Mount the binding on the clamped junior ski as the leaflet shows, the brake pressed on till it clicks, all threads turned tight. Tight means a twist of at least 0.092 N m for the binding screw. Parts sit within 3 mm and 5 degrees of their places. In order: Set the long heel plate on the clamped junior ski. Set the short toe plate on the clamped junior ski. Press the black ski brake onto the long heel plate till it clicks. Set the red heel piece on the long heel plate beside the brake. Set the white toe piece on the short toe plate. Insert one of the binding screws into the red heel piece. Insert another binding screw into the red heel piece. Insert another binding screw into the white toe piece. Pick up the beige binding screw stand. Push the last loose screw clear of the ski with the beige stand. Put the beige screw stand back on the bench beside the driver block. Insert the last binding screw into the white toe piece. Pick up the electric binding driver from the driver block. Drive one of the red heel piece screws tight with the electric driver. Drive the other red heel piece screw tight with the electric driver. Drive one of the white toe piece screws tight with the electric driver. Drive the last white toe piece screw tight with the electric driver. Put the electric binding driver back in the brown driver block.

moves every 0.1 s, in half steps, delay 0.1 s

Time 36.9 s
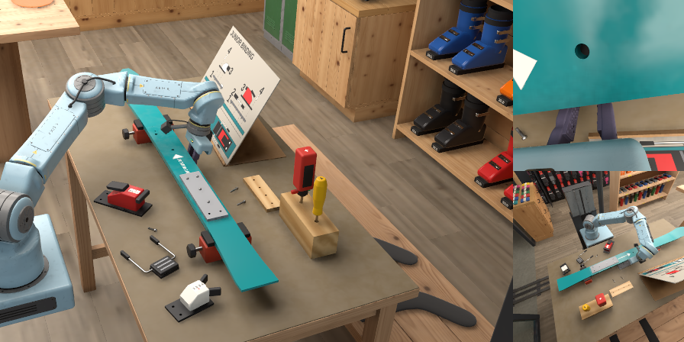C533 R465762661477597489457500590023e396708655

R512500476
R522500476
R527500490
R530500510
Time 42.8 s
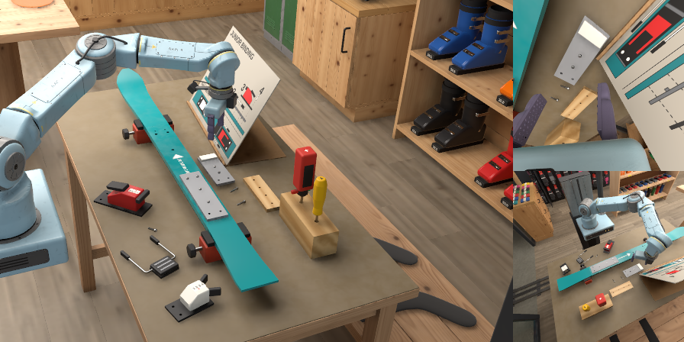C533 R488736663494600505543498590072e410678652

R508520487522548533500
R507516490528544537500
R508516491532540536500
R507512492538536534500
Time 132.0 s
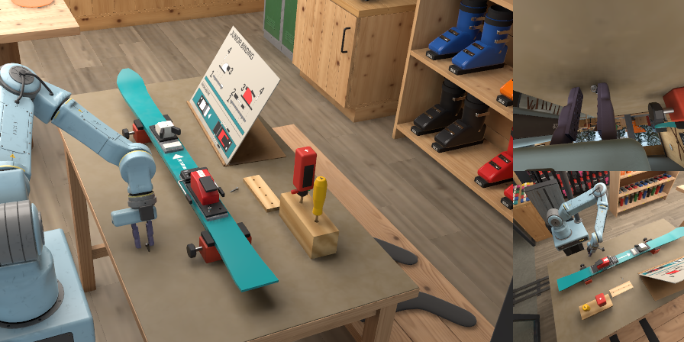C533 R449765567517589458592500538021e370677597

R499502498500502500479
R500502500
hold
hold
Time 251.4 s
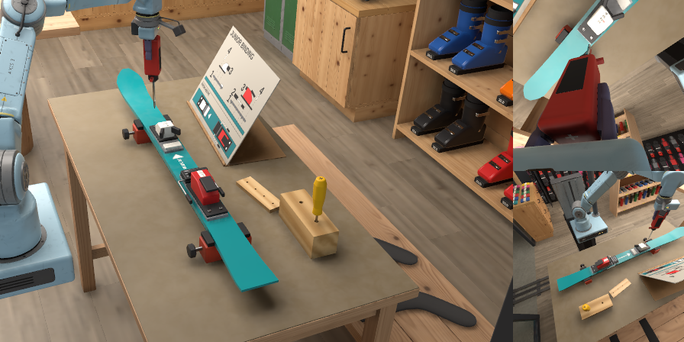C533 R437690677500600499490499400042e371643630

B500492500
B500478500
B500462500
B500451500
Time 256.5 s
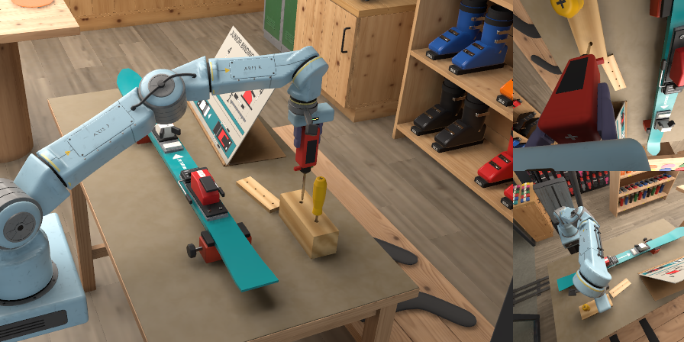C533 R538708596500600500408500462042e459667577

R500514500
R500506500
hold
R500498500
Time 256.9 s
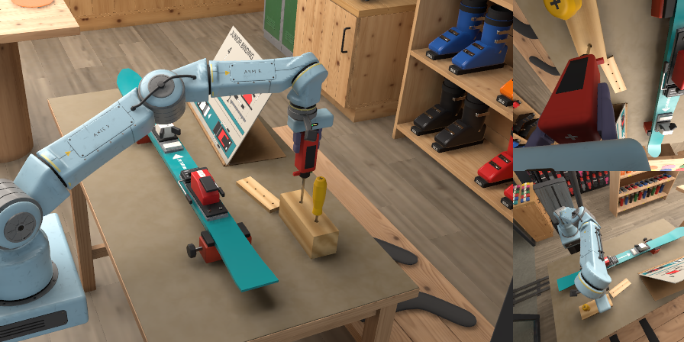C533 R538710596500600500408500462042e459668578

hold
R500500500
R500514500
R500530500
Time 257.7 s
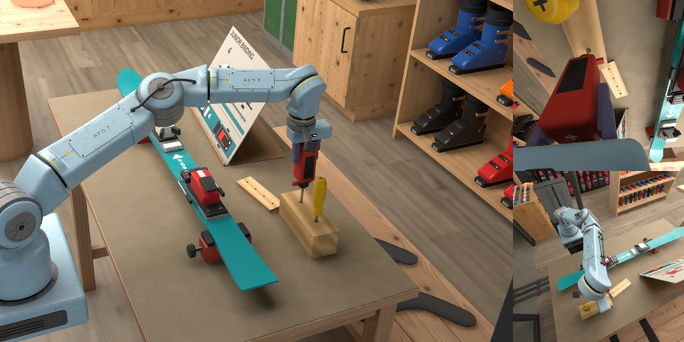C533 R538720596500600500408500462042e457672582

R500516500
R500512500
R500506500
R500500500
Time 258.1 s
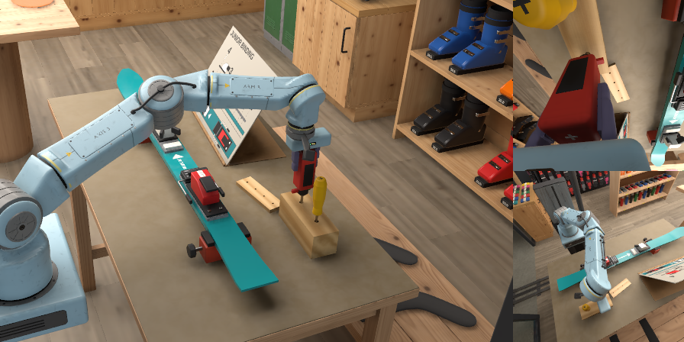C533 R538724596500600500408500462042e457674583

hold
hold
R500500500500500500514
hold
hold
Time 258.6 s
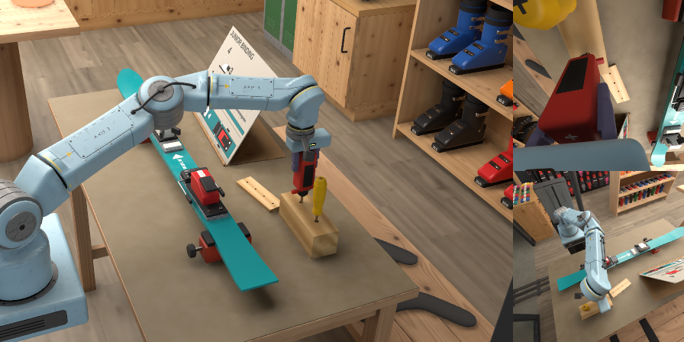C533 R538724596500600500408500462049e457674583

hold
hold
hold
R497492500
R493478498
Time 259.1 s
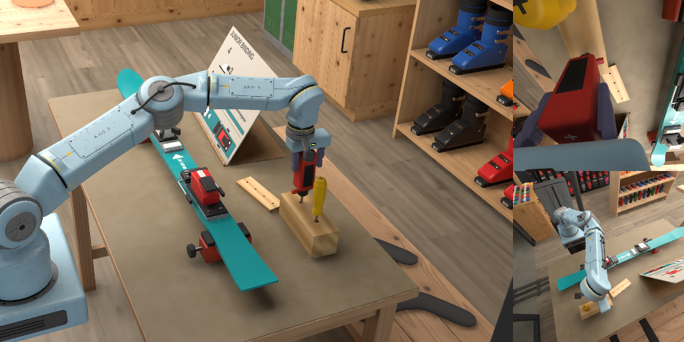C533 R538724596500600500408500462056e457674583

R492460496
R493444498
R495442496
R491452494
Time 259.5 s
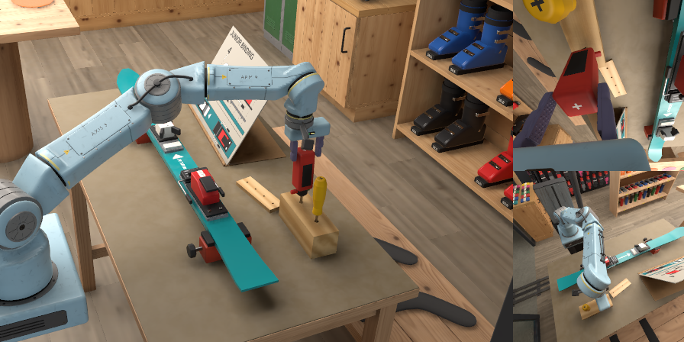C533 R536713595500600500408500462056e456668581

R475462486500500500508e472460506
R449468476
R432470466500500500510
R428472464
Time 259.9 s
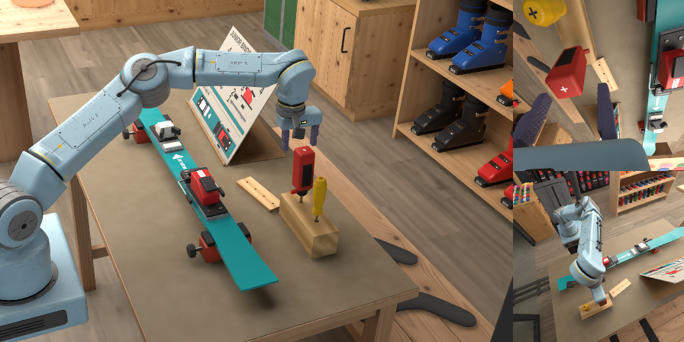C533 R526705590500600500408500462069e445658585

R440478467498500501503
R454484475
R475492486
R489496496500500500500
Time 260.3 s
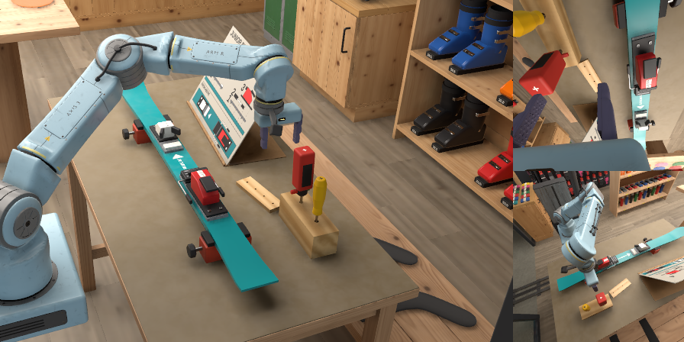C533 R516702585500600500408500462072e435652589

hold
R500500500
hold
hold
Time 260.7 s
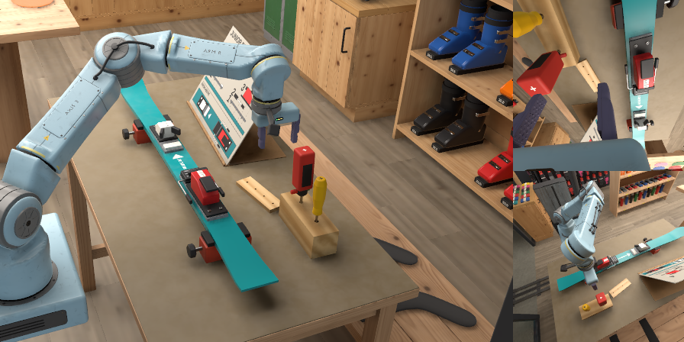C533 R516702585500600500408500462072e434652589

hold
hold
hold
hold
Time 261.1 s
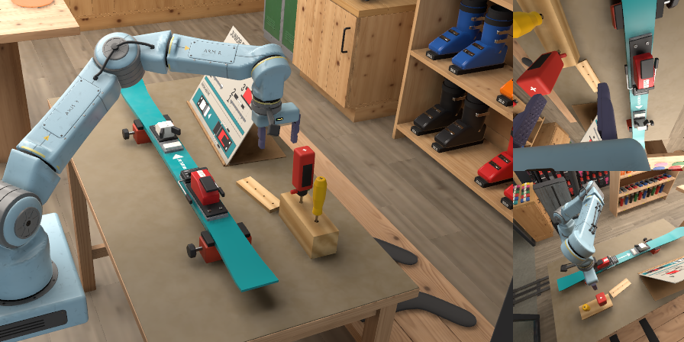C533 R516702585500600500408500462072e435652589

hold
hold
hold
hold
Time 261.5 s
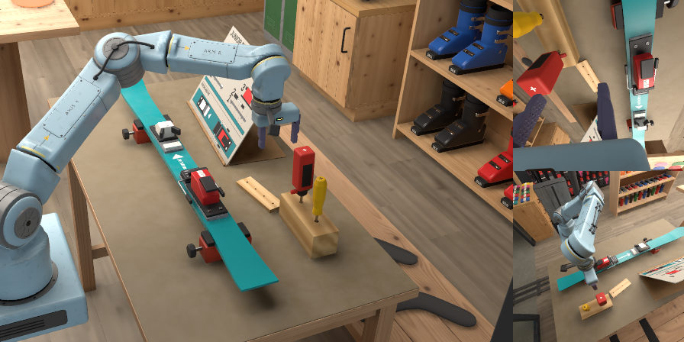C533 R516702585500600500408500462072e435652589

done
